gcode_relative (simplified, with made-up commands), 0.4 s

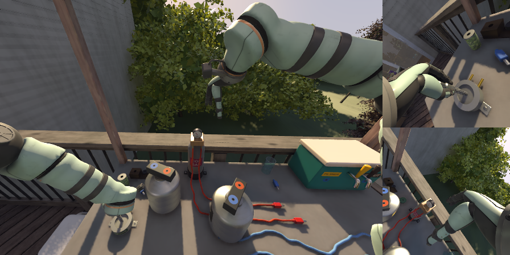R 459 -168 505, 0 0 -100, 100 0 0, 81, tips 13 -10 103, 18 89 104, 3 90 105. L 421 211 103, -1 0 -100, -51 -86 0, 6, tips 12 -31 105, 20 -49 105, 6 -48 105. Base. Camera 114 -20 666, 83 -19 -53, -21 -98 1

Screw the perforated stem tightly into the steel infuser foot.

T1 G91 G1 X0.3 Y-0.6 Z-0.2
T2 G91 G1 X0.8 Y0.4 Z-0.1 A-0.1 B-0.3 C-0.2 S6.0
T2 M100 (thumb) 0.1 11.7 3.4
T2 M100 (index) 0.8 -5.0 1.3
T2 M100 (middle) 0.3 -3.9 1.4
